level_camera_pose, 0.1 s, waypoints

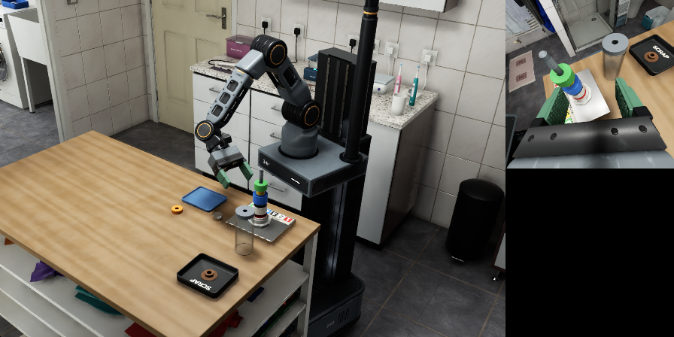R -25 830 1409, 53 50 -68, -79 0 -61, 77. Base. Camera 1001, 1 49 87, 100 -3 0
R494707602553550432421500439077 B500500500

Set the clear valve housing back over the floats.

R483713592557550435424500435085
